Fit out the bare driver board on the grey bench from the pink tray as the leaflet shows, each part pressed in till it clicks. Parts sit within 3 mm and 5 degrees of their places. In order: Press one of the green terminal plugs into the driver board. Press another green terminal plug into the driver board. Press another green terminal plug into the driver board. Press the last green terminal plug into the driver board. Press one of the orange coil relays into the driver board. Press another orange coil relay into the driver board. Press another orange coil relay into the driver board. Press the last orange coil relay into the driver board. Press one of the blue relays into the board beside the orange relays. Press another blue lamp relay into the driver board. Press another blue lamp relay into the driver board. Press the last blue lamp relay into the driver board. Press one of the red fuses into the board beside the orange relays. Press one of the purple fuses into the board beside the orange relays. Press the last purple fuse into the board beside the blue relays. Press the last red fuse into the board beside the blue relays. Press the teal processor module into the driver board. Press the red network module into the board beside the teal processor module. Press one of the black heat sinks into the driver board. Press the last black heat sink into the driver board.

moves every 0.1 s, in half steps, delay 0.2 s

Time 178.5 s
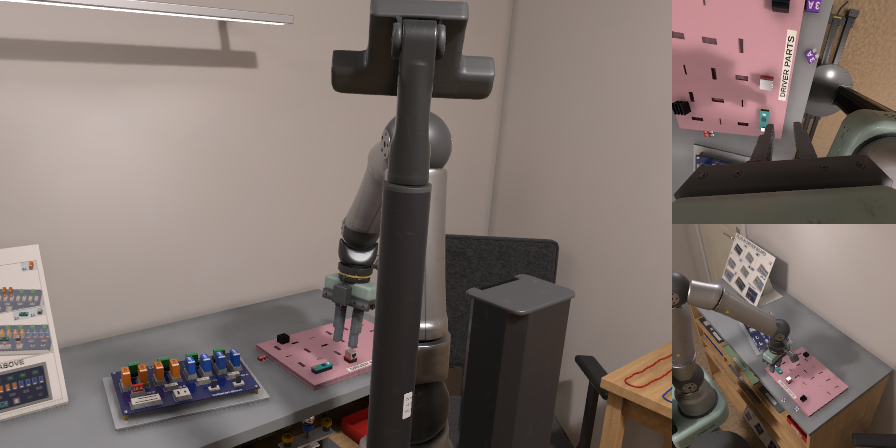C515 R516637537491599491570500428027e533527469

R551500519504564491500
R550500517503566490500
R550500517503566490500
R547506518502562491500
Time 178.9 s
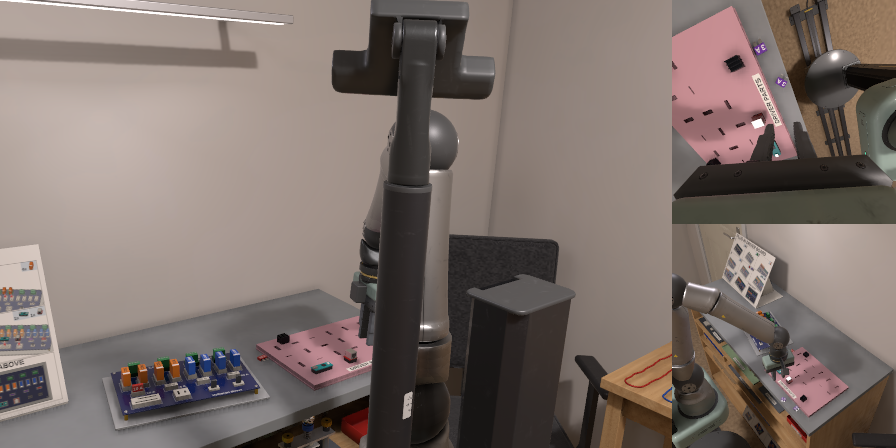C515 R527637542495600498526499403027e534527468

R541516516500554493500
R532534511501538496500
R516556505500522497500
R506552502500510497500
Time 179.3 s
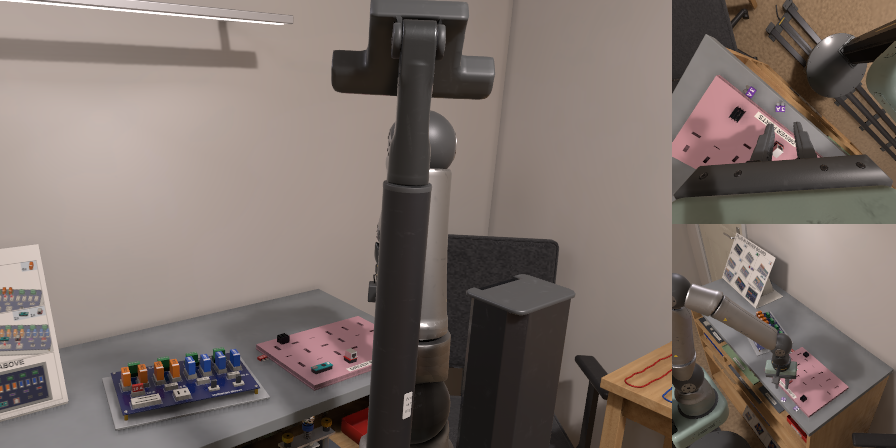C515 R536641545499600500486499401027e534527473

R502524501
hold
hold
hold
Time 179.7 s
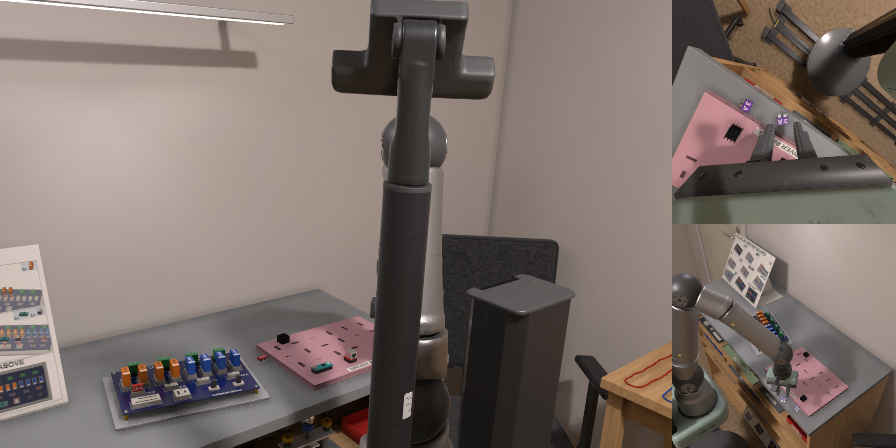C515 R537648545500600499481499402027e532529478

R500512500
R500520500
R500514500
R500504500
hold
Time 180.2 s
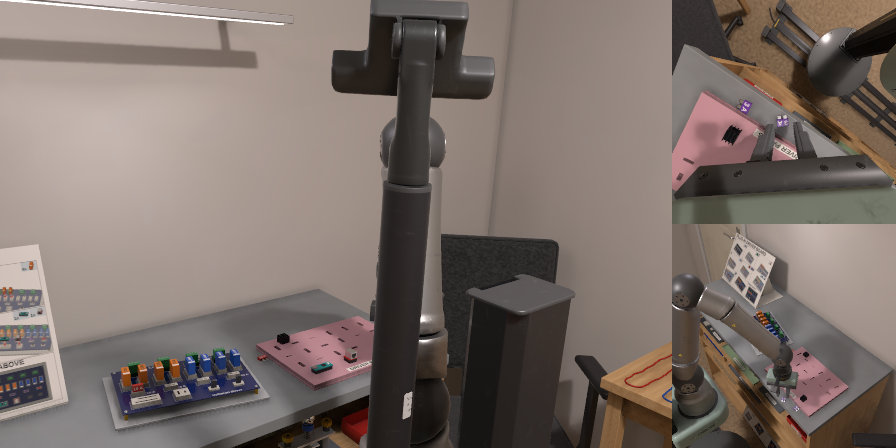C515 R537650545500600499481499402027e532529480

hold
hold
R499510502
R499518502502502501500
R500522503
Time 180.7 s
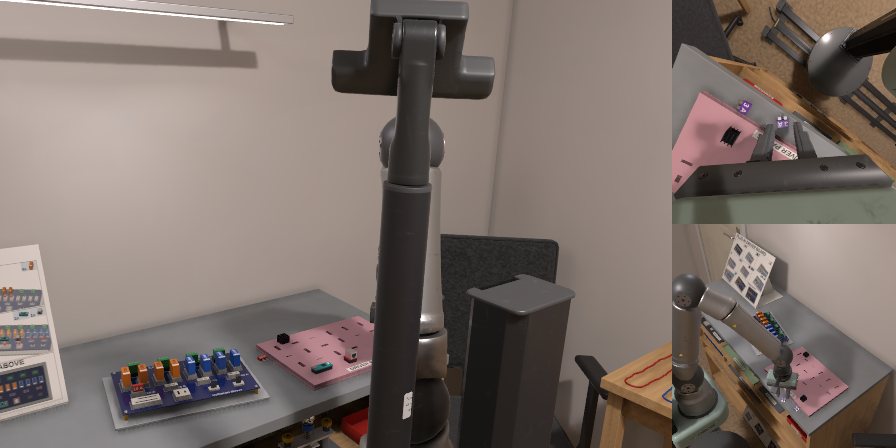C515 R537651545500600499481500402027e532529481

R500520500
R499516502
R500510500
hold
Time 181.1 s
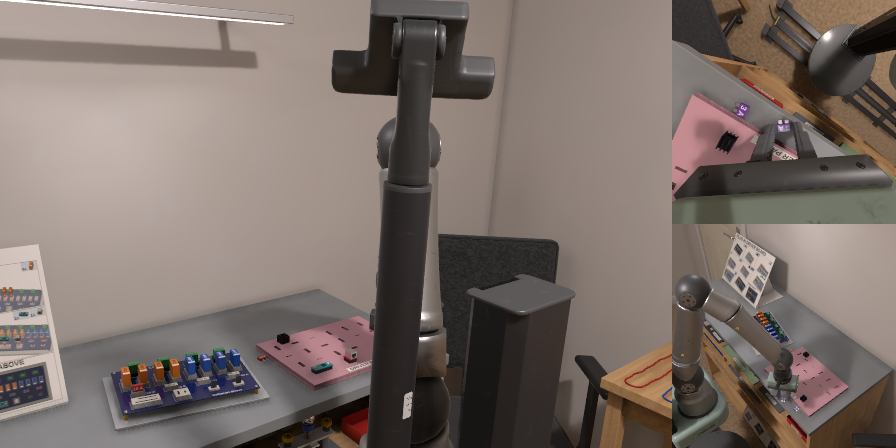C515 R537655546500600500481500402027e531530484

R500502500
R500502500500500500473
hold
R500500500
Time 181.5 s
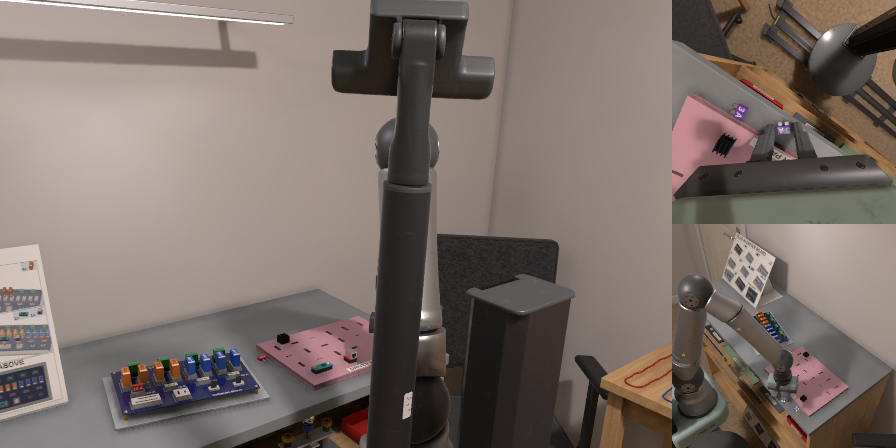C515 R537656546500600500481500402024e531531485

hold
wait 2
R500484500
R500466500
R496444502500498500500
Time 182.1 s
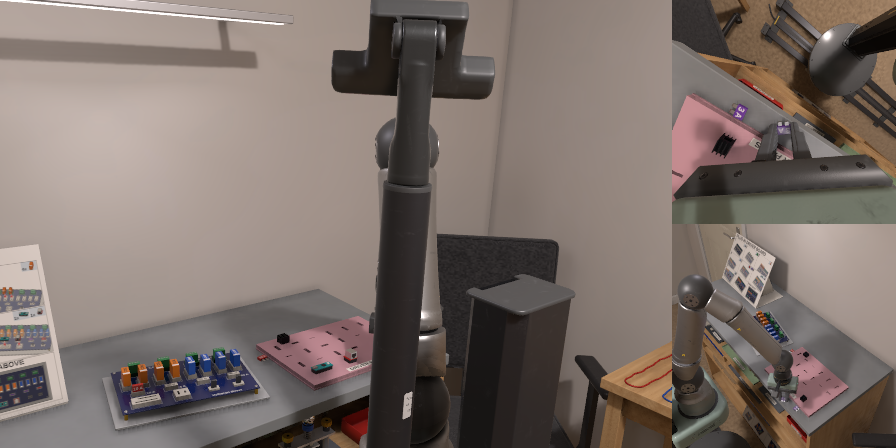C515 R537655546500600500481500402018e531530484

R487428508500494500500
R463420519500482500500
R436420535500468500500
R413434549498456499500
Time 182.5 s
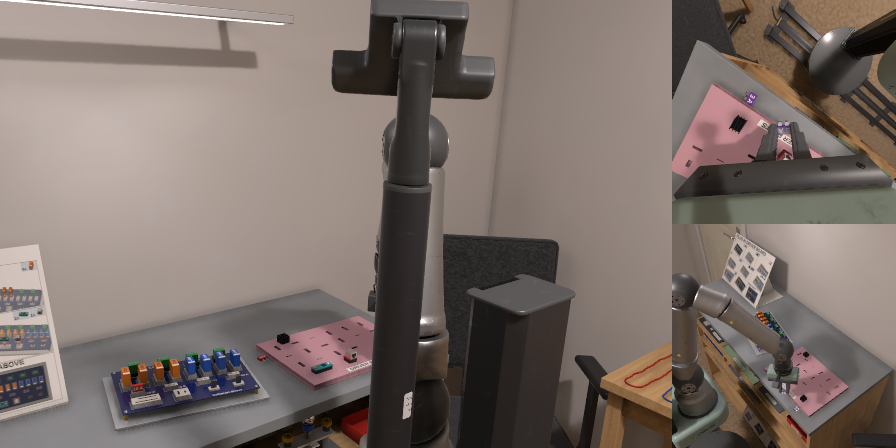C515 R533640548500600501487500401018e533528474

R397450557497448500500
R389476561499446502500
R389498561500444503500
R387522563502444501500
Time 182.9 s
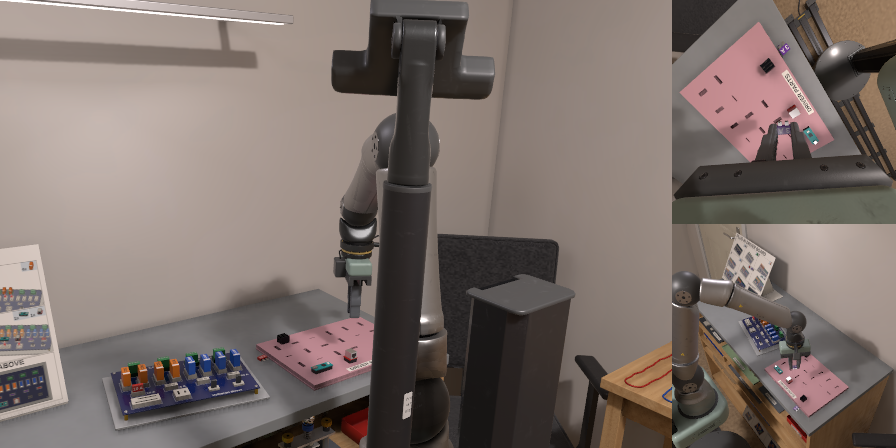C515 R511628560500600499525499403018e527530481

R389542561500444500500e456538582
R390564560500444500500
R393582559500446503500
R401584555500452503500
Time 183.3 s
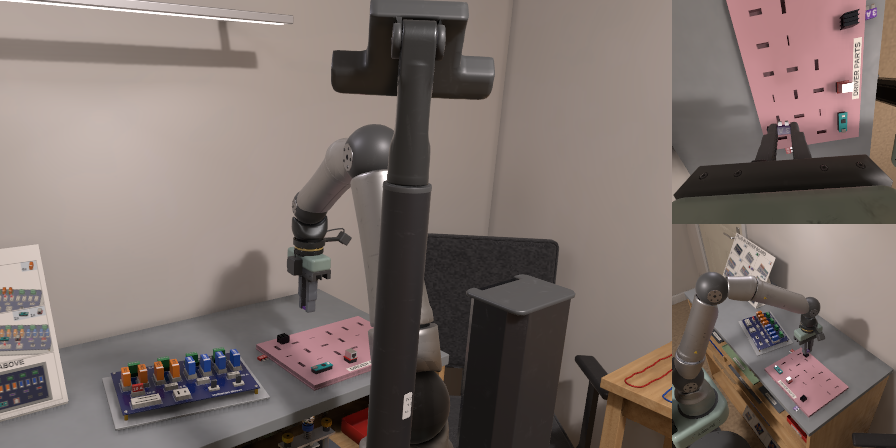C515 R486637574501600499564499423018e516538499

R418572546502460501500
R447550530502472501500
R474528515502486501500
R492518507
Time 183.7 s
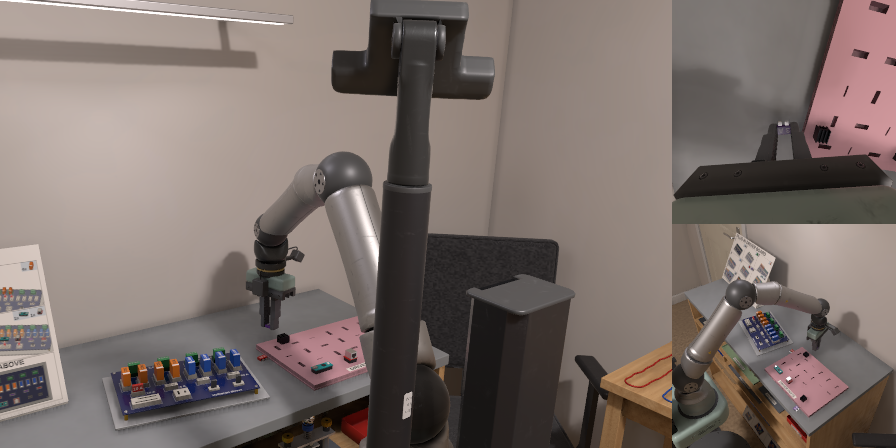C515 R468652583500600498584499446018e506551514

R499520502
hold
R500504500
R500504500
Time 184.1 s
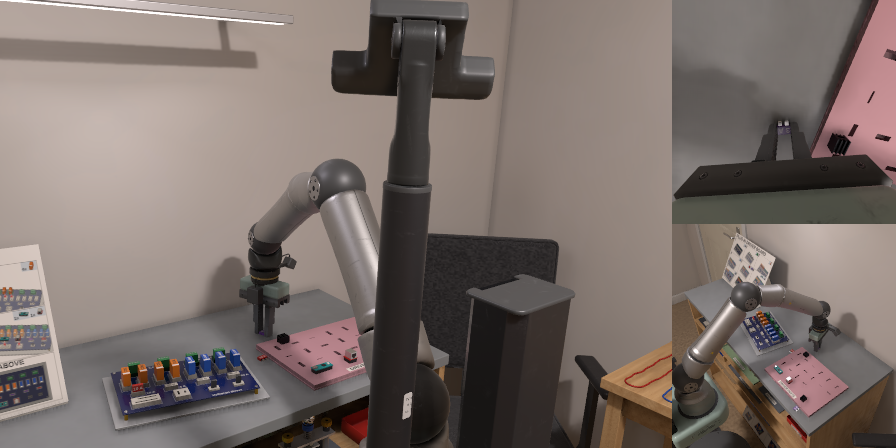C515 R467656584500600499585500447018e505553516

hold
hold
hold
R500500500500498500513
hold
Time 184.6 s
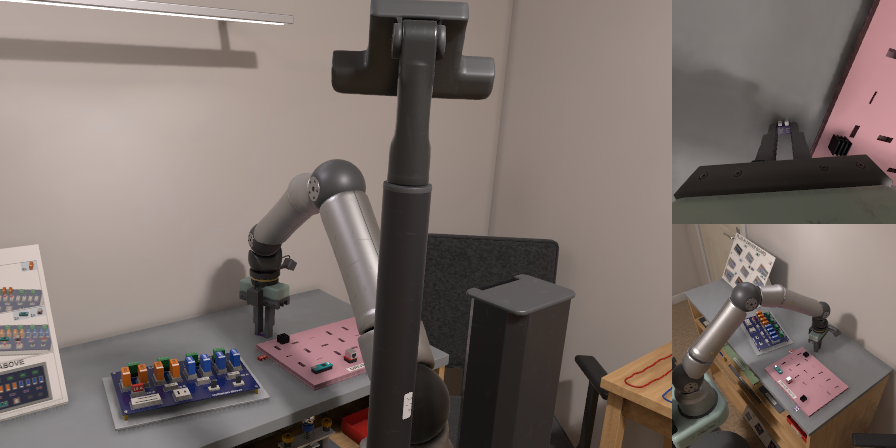C515 R467656584500600499585500447018e505553516

hold
hold
R500490500503500500500
R500470500505500496500
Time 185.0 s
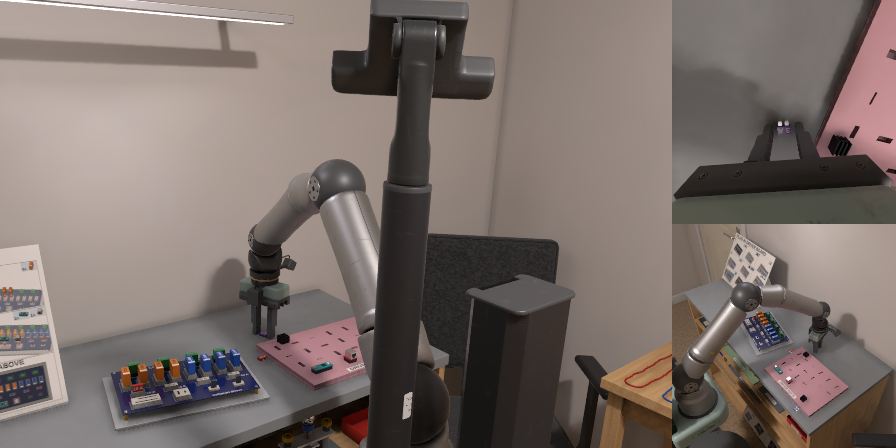C515 R467656584500600499585500448031e505553516

R500456500514500491500
R502454501526500485500
R502468501538500476496
R502486501547500471500
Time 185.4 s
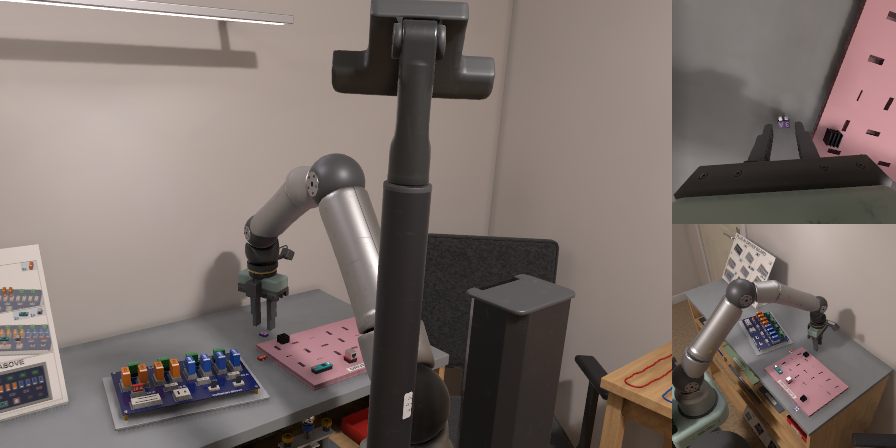C515 R467648584506599511585500448031e504548508

R499498502551500469500
R500500503553500467500
R500502503551500469500e423518442
R499502502545500474500
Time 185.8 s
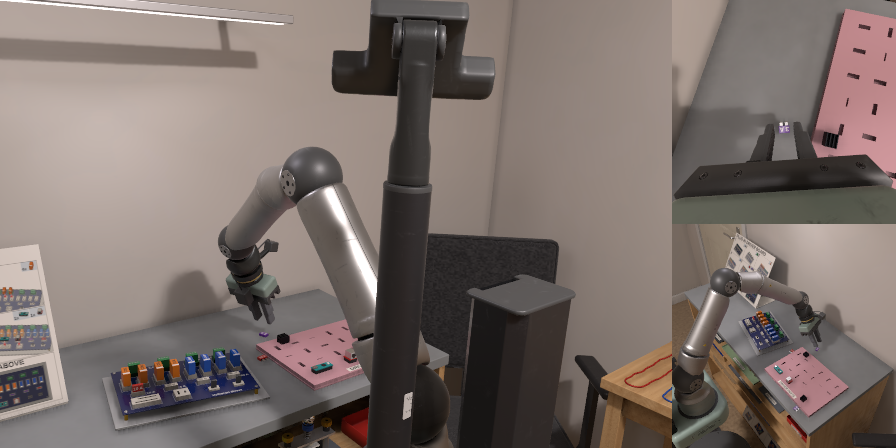C515 R468646585528584545585499448027e490546494

R500506500532500481500
R500510500518500489500
R502510501509500494500
R500508500
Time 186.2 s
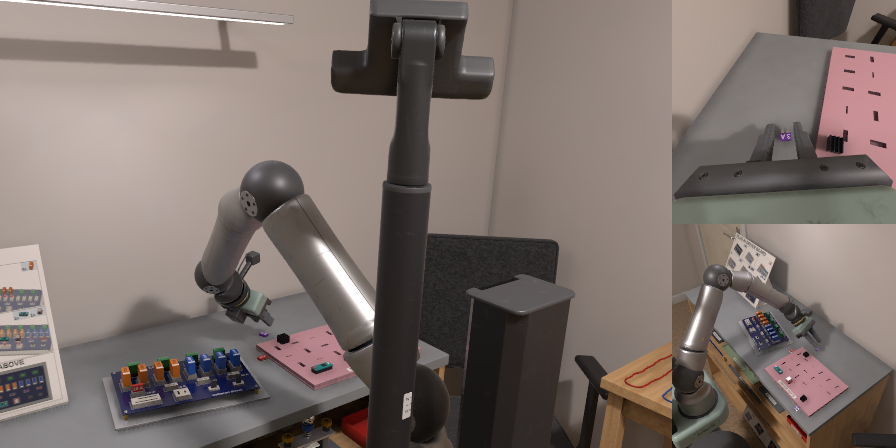C515 R467647585539566564585500448027e478551486

R500504500
hold
hold
R500502500
hold
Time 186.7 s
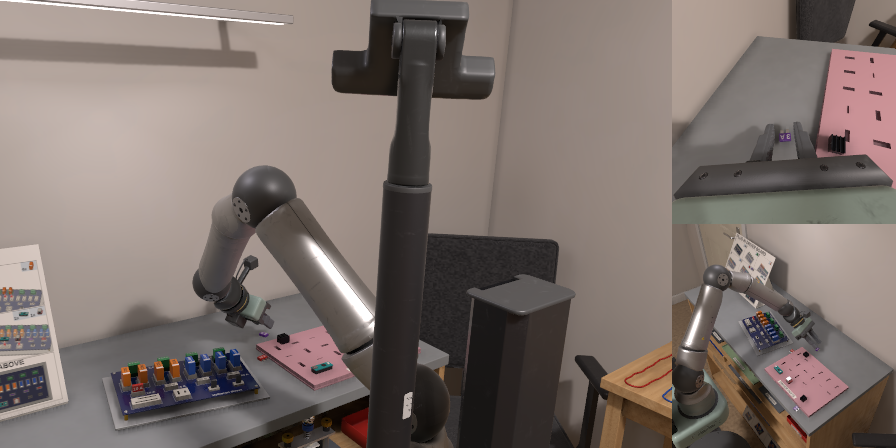C515 R467649585540565565585500448027e477552486

hold
hold
R500508500
R498516499
R498520499
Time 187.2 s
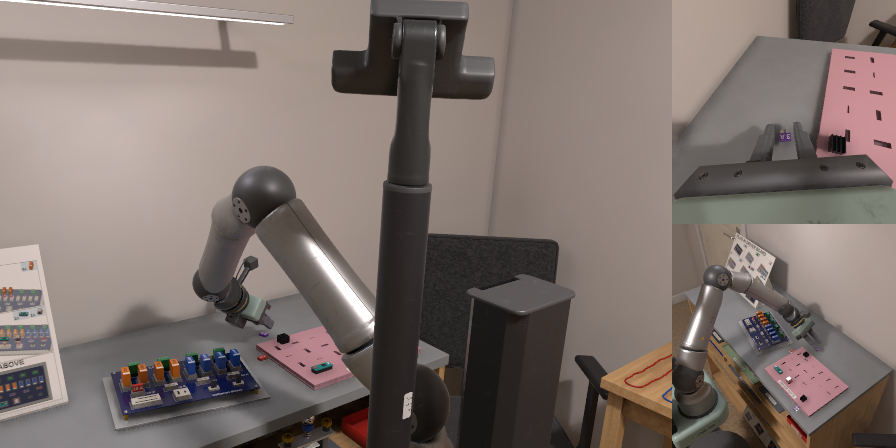C515 R467649585540565565585500448027e476553486

R500520500501500498500
R500514500
R500510500
hold
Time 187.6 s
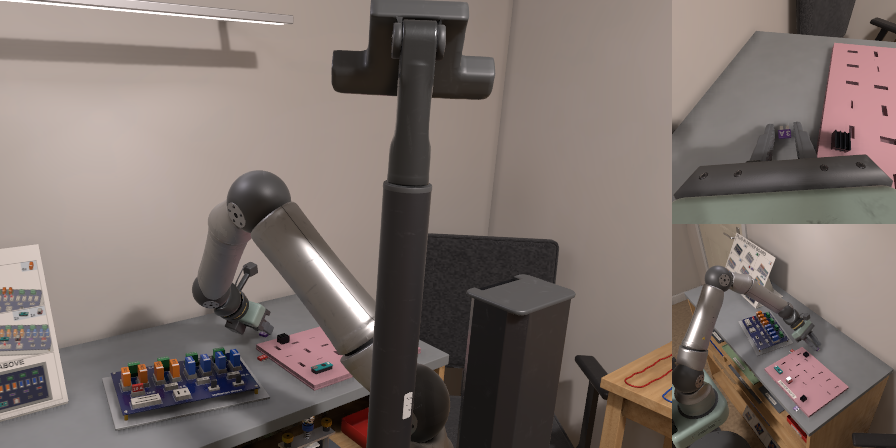C515 R467653585540564565585500448027e474555486

R500502500
R498500499500500500473
hold
hold
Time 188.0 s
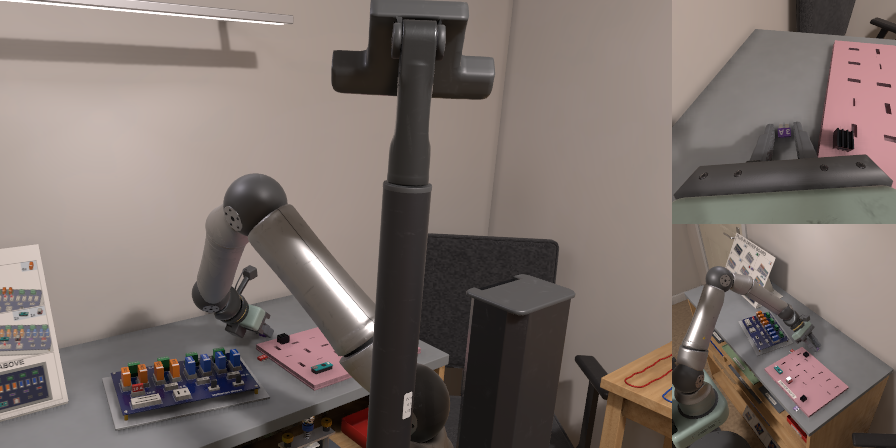C515 R467654585540564565585500448027e473556486

hold
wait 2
R500492500
R500482500
R501470498499498502500
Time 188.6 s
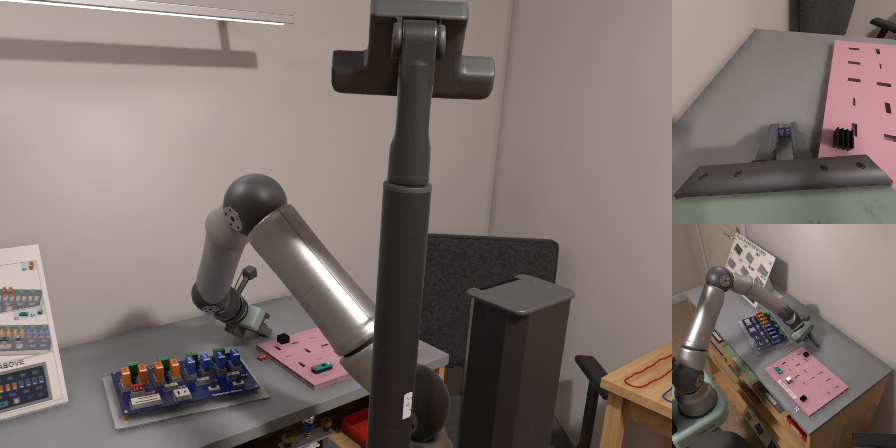C515 R467654585540564565585500448018e474555486

R498456496496492502500
R495442486492478504500
R490434477488464506500
R486424469482452507500
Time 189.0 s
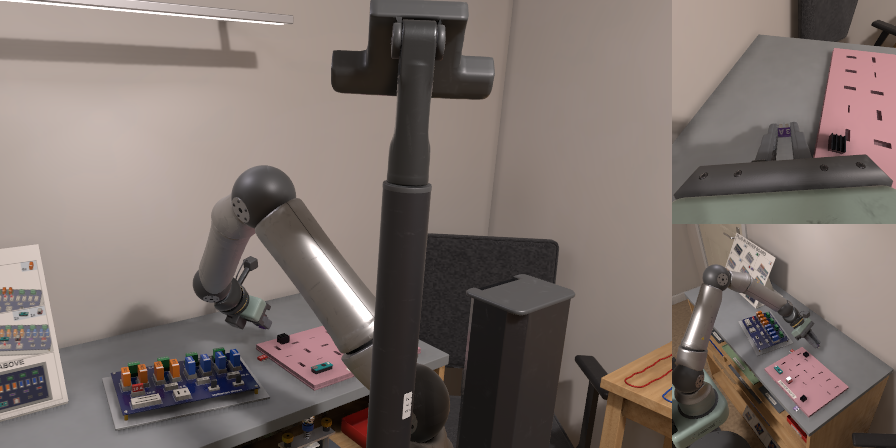C515 R467646584536566566588500453018e482547483

R484420465476442505500
R485420464476442502500
R484422465479444502500
R483424467478446499500
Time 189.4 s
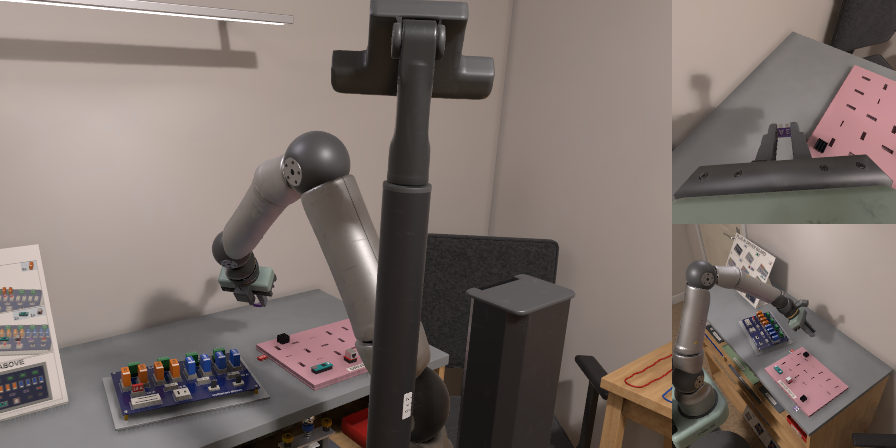C515 R464629577507576564599499490018e507533478

R485424466478446496500
R482428464476444495500
R479426462478440493500
R477430460477436490500
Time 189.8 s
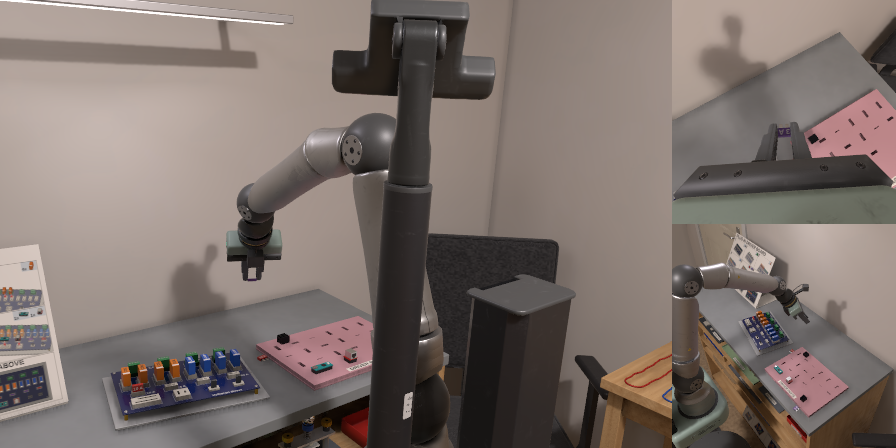C515 R460612569485586549595499531018e522528473

R480438460478434486500
R479452462480436483500
R480466460483436482500
R480478460486436479500
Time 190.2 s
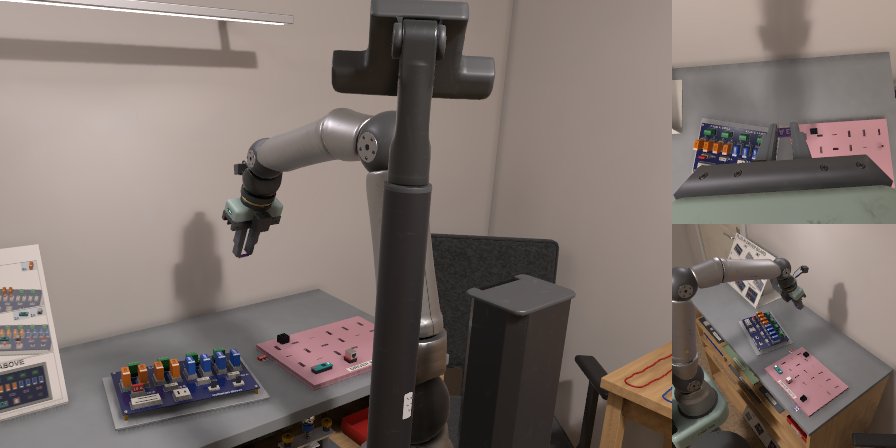C515 R456596560475594525569499573018e523528474

R480490460488438479500
R479500462490438477500
R482500461494438475500
R482500461498438476500
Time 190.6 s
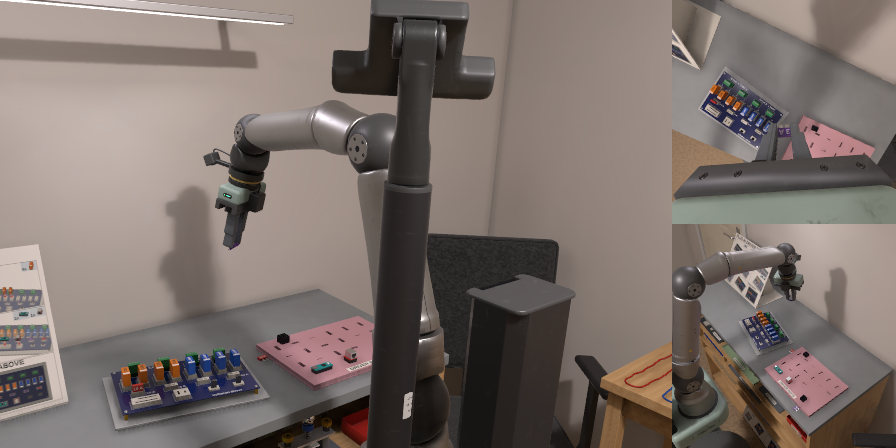C515 R452592551483598505526500596018e518530479

R481500458502436477500
R480502460505438476500
R482500461507438478500
R482502461508438479500
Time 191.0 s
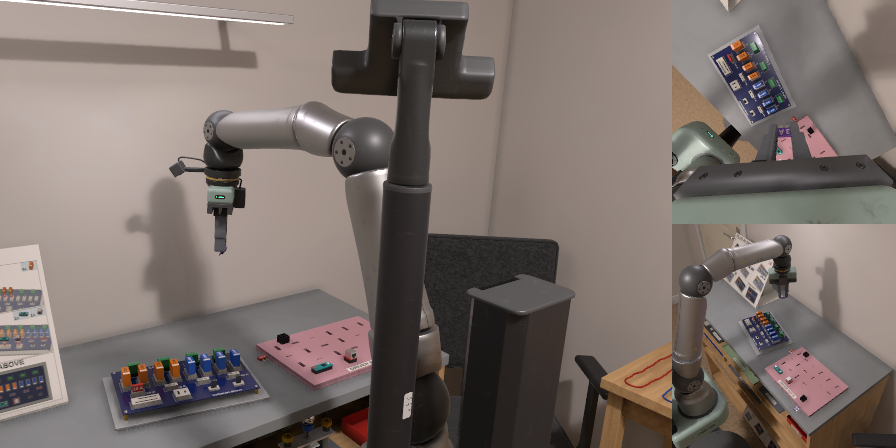C515 R448592542501600501477500597018e513532481

R483508460513438480500
R481518458514438481500
R482530461518438483500
R482544461519438484500
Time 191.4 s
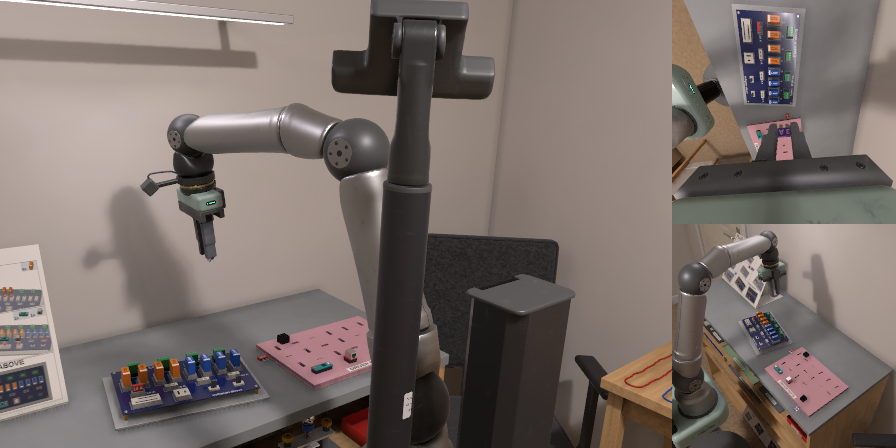C515 R444594533515598513434500575018e511531477

R481558458521438488500
R481570458522436491500
R483578460522438494500
R482584461524438498500
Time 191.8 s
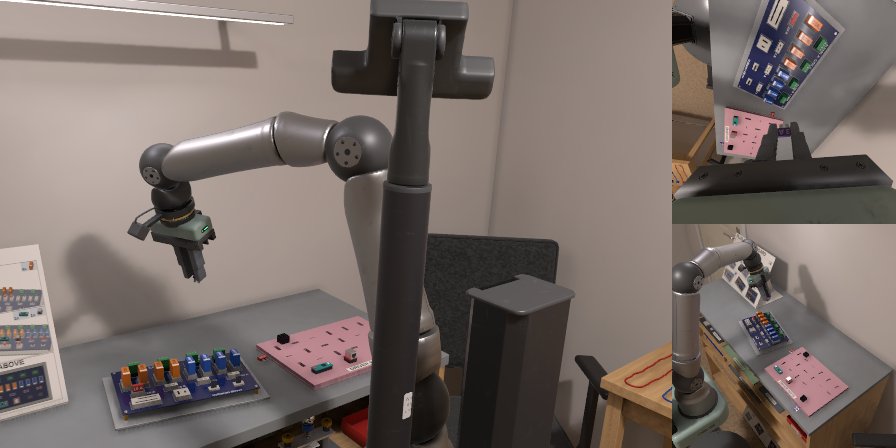C515 R439605524514593535406500535018e514530471

R482588461524438501500
R483586462523440502500
R483582462521442506500
R485576466515452506500
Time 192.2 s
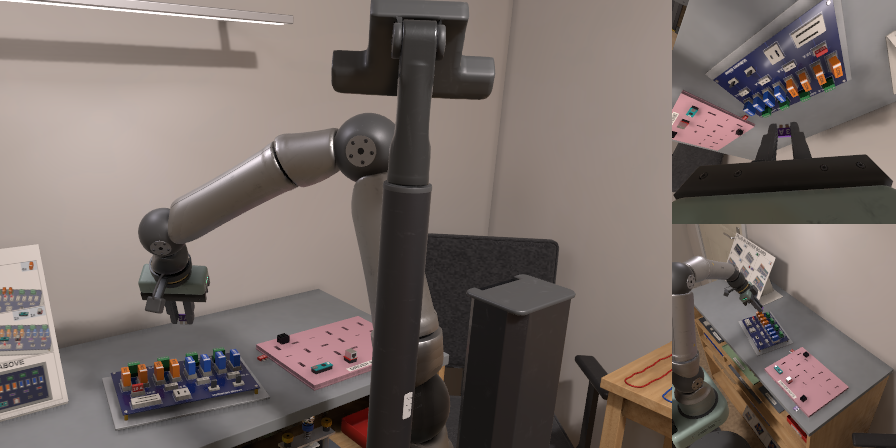C515 R435624516494584554401500488018e515529467

R491566478509468504500
R496552489505482504500
R499538494502492501500
R498524499
